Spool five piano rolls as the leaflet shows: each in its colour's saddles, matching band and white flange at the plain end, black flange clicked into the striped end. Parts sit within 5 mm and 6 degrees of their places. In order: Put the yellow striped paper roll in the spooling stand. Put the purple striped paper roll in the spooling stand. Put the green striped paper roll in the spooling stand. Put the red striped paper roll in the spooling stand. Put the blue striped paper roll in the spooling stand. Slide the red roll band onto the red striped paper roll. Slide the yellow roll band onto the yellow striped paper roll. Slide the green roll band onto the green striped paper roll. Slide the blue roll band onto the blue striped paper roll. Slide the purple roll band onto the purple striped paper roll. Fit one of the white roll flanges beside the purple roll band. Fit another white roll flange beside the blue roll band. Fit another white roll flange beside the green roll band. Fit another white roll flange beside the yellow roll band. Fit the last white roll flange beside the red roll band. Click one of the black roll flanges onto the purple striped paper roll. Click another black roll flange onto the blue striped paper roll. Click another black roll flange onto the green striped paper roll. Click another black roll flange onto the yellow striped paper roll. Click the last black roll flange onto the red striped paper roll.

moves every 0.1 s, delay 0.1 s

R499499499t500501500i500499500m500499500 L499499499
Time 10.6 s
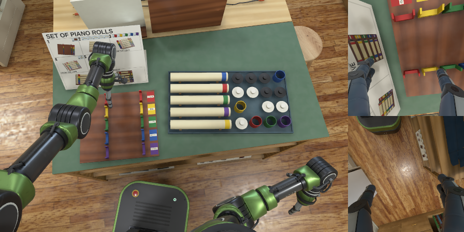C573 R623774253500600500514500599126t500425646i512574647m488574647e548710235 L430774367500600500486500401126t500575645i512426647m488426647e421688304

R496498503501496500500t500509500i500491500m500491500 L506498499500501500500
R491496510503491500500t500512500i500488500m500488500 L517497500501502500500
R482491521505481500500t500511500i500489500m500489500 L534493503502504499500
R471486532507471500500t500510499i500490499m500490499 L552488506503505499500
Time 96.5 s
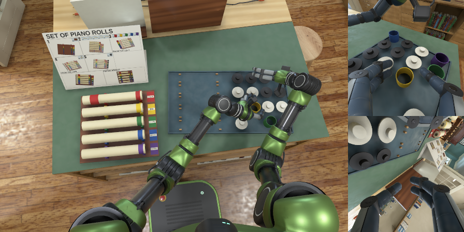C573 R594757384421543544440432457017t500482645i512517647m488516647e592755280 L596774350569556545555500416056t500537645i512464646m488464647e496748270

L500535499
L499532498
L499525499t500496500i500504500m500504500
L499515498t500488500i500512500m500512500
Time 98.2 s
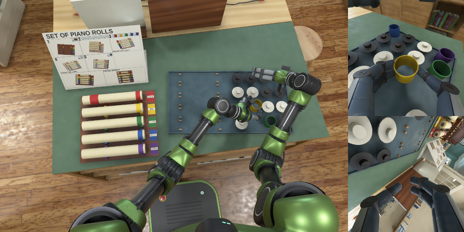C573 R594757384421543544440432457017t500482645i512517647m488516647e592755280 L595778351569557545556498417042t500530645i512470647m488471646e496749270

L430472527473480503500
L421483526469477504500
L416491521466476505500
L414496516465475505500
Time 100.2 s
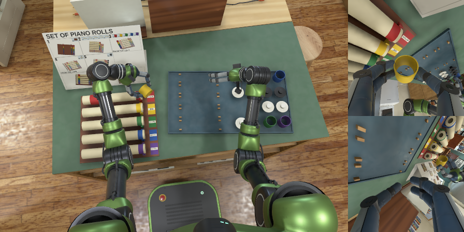C573 R543765380418556516446436445017t500482645i512517647m488516647e574757282 L463763364547587482567478571042t500529645i512470647m488471646e447746282

R415508476502487492500 L411499491493475499500
R416508474502487491500 L411501488493475499500
R418508470503487491500 L412504484493476499500
R420508467504487491500 L413506480494476500500
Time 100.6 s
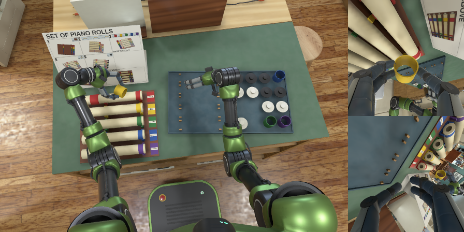C573 R515769374422563505449442437017t500482645i512517647m488516647e564757281 L435762362553584488544485588042t500529645i512470647m488471646e435744280

R421508463504487491500 L414508476494476500500
R424510461504488492500 L416510472494476500500
R432515461504489493500 L418512468494477500500t500490498i500511497
R443522465503491494500 L422515465494478500500
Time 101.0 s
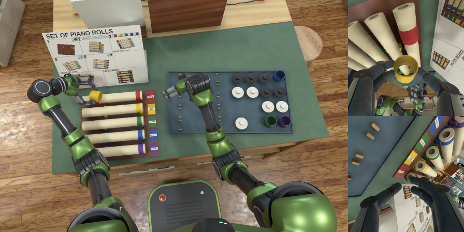C573 R487772361430571497453450427017t500482645i512517647m488516647e552757278 L403765355556583498516492598042t500529645i512470647m488471646e421743273

R461531475502493496500 L432521464494480500500
R477537485 L446527468494483500500
R487532493 L467536477496488501500
R491522497 L486542486
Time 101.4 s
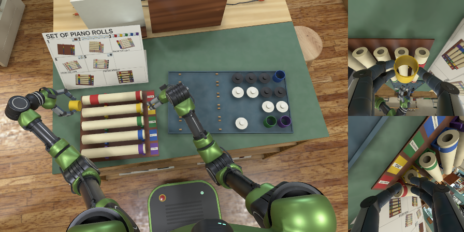C573 R474782354434575493456454423017t500482645i512517647m488516647e549757274 L382773345556582504494499600042t500530645i512470646m488471646e415742267

R491512498 L499539493499497501500
R491505498 L504531497
R493501498 L504519499
hold
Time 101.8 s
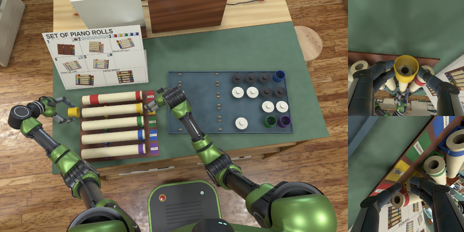C573 R471787353434575493457454422017t500482645i512517647m488516647e549757274 L380784343556583505490500600042t500530645i512470646m488471646e416744265

R499499499 L502503499
hold
hold
hold
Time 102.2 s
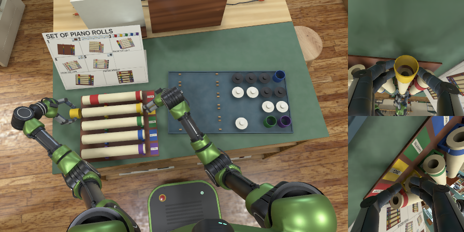C573 R470787353434575493457454422017t500482645i512517647m488516646e548757274 L381786343556583506490500600042t500530645i512470646m488471646e417745265

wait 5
R502500499 L503499499
R503500500
hold
L502498499
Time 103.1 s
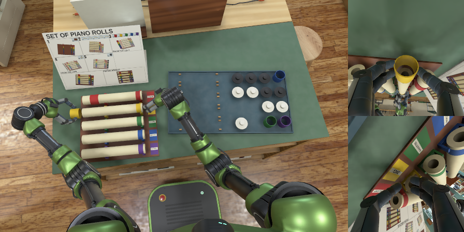C573 R470787353434575493457454422017t500482645i512517647m488516647e548757274 L381786343556583506490500600042t500530645i512470646m488471646e417745265

hold
R501499499
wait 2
L503498499500500501500
L504498500500500503500
L505497500500500505500
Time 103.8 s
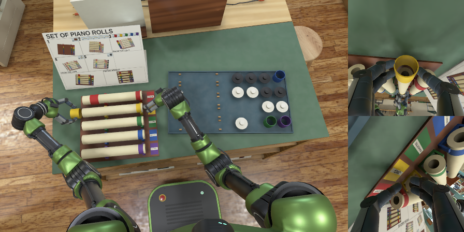C573 R471787353434575493457454422017t500482645i512517647m488516647e548757274 L381786343555583506490500600042t500530645i512470646m488471646e417745265

L505496500499499506500
L506496500499499506500
L506497500499500506500
L507497500500500506500
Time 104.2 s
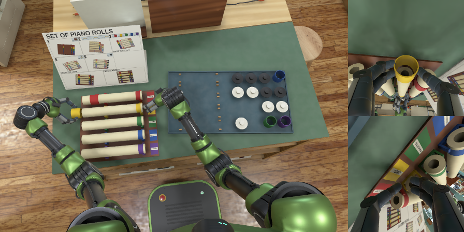C573 R471787353434575493457454422017t500482645i512517647m488516647e548757274 L382786343551586505490500599042t500530645i512470646m488471646e420747264

L507497500500500506500
L507497500
L507498500
L507499500
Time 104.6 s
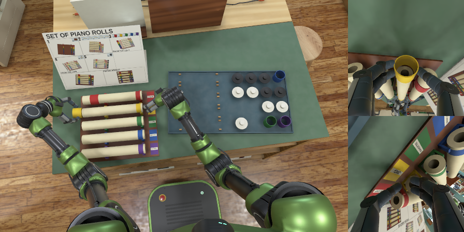C573 R471787353434575493457454422017t500482645i512517647m488516647e548757274 L384785343545589505490500599042t500530645i512470646m488471646e423749263

L506499500
L505499499500500498500
L504500499500500497500
L504500499500500497500
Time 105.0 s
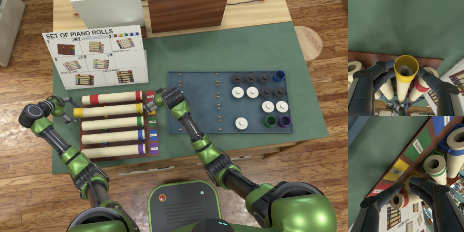C573 R471787353434575493457454422017t500482645i512517647m488516647e548757274 L386785343545589505490500599042t500530645i512470646m488471646e424750263

L503500499500500497500
L502500499501500497500
L502500499501500496500
L502500499501500496500
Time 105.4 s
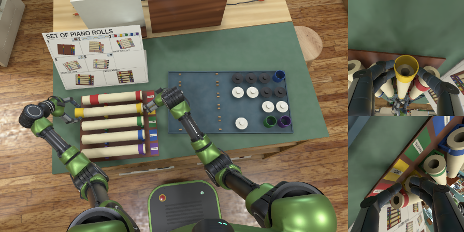C573 R471787353434575493457454422017t500482645i512517647m488516647e548757274 L386786343548587505490500599042t500530645i512470646m488471646e423749263

L503500500500500496500
L503500500500500496500
L503500500500500496500
L503500499501500496500
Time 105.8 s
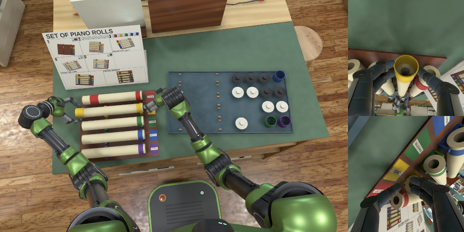C573 R471787353434575493457454422017t500482645i512517647m488516647e548757274 L387786343552585505490500599042t500530645i512470646m488471646e422749264

L503500499501500496500
hold
hold
L501499499500500499500
